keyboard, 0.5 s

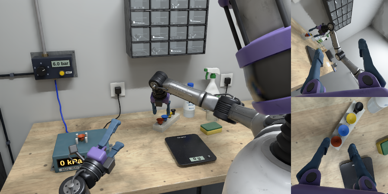R 74 499 1085, 10 90 41, 97 1 -25, 53. L -95 377 648, 44 -34 83, -1 -93 -37, 100. Camera 608, -1 36 93, 100 2 0

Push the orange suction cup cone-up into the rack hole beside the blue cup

R> d37 r48 s74 z47
